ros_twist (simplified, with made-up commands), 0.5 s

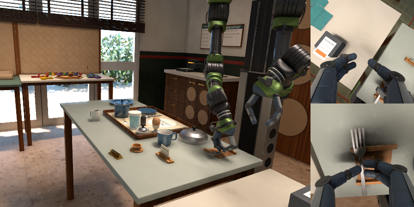R 405 238 19, 0 0 -100, 1 -100 0, 3, tips 0 -10 129, 12 10 131, -12 10 131. L 482 454 231, 37 22 -91, 50 -87 0, 26, tips 0 22 145, 12 -21 146, -12 -21 147. Base. Camera 1174 932 448, -50 -84 -23, -87 50 5

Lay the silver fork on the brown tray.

right_twist: {linear: {x: 0.004, y: -0.080, z: 0.120}, angular: {x: 0.00, y: 0.00, z: 0.00}}
right_gripper: {position: 0.000}
right_thumb: {thumb_x: 0.000, thumb_y: 0.000, thumb_z: 0.000}
right_index: {index_x: 0.000, index_y: 0.000, index_z: 0.000}
right_middle: {middle_x: 0.000, middle_y: 0.000, middle_z: 0.000}
left_twist: {linear: {x: 0.000, y: 0.000, z: 0.000}, angular: {x: 0.00, y: 0.00, z: 0.00}}
left_gripper: {position: 0.026}
left_thumb: {thumb_x: 0.000, thumb_y: 0.000, thumb_z: 0.000}
left_index: {index_x: 0.000, index_y: 0.000, index_z: 0.000}
left_middle: {middle_x: 0.000, middle_y: 0.000, middle_z: 0.000}
cmd_vel: {linear: {x: 0.000, y: 0.000}, angular: {z: 0.000}}
